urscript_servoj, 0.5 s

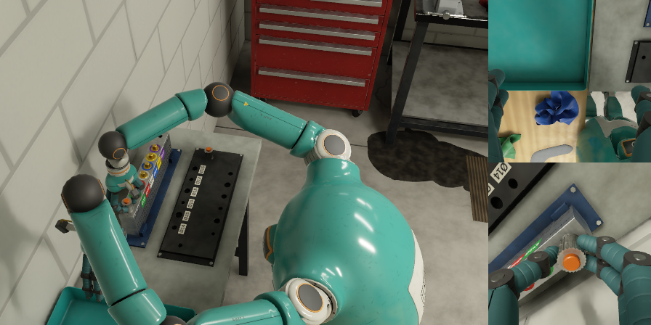R joints 128 37 -97 64 116 -85 -4, 587 -42 129, 2 0 -100, 57 82 1, 16, tips 0 -17 145, 12 16 146, -12 17 146. L joints 138 74 -79 84 -62 114 -44, 469 257 335, 0 0 -100, 0 -100 0, 126, tips 0 75 145, 12 -74 147, -12 -74 147. Torso joints 427. Base. Camera 42 757 1305, 17 -65 -74, -97 -24 -1
servoj([2.2403, 0.6457, -1.6864, 1.1185, 2.0159, -1.4750, -0.0773]) # right
rq_move(222) # right
set_thumb([0.000, -0.017, 0.145]) # right
set_index([0.012, 0.016, 0.146]) # right
set_middle([-0.012, 0.017, 0.146]) # right
servoj([2.4142, 1.2957, -1.3864, 1.4703, -1.0790, 1.9947, -0.7645]) # left
rq_move(0) # left
set_thumb([0.000, 0.075, 0.145]) # left
set_index([0.012, -0.074, 0.147]) # left
set_middle([-0.012, -0.074, 0.147]) # left
set_torso([0.427])
set_base([0.000, 0.000, 0.0000])

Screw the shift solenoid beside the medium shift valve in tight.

servoj([2.3115, 0.6113, -1.8357, 1.0851, 2.1463, -1.4321, 1.0371]) # right
rq_move(252) # right
set_thumb([0.000, 0.023, 0.118]) # right
set_index([0.012, -0.015, 0.129]) # right
set_middle([-0.012, -0.016, 0.128]) # right
servoj([2.4131, 1.2955, -1.3868, 1.4717, -1.0788, 1.9936, -0.7637]) # left
